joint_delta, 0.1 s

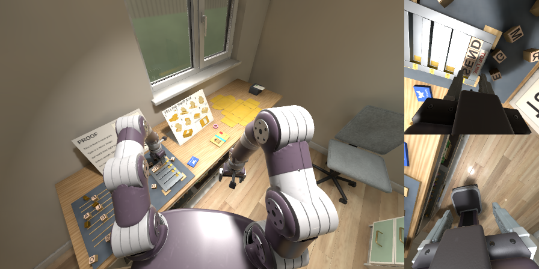R joints -15 17 25 124 0 14 15, 329 -117 179, 0 0 -100, 0 -100 0, 94. L joints 17 49 24 80 0 27 132, 474 318 72, -1 0 -100, 51 86 -1, 38. Torso joints 765. Base. Camera 21 6 859, 67 5 -74, 8 -100 0

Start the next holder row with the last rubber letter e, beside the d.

L527551464430493555675500 B500500500
